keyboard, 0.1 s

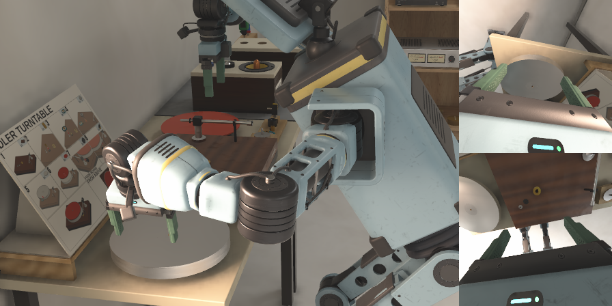R -62 534 1728, 0 100 0, 23 0 97, 110. L -203 693 1249, 5 96 27, -96 -3 28, 110. Base. Camera 856, -2 39 92, 100 5 0

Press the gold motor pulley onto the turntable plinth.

L> a2 r1 w3 k1 q1
